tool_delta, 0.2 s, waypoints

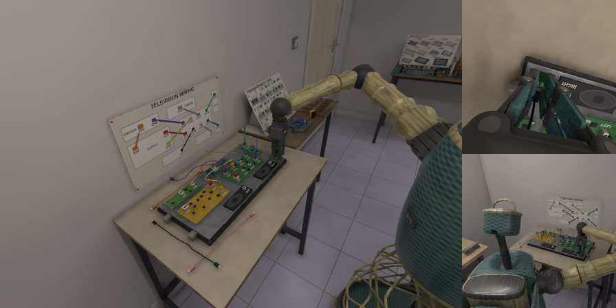R 187 643 961, 0 100 0, -61 0 -80, 13. Base. Camera 718, -4 55 83, 100 7 0

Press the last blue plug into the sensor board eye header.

R500500499500500500491 B500500500
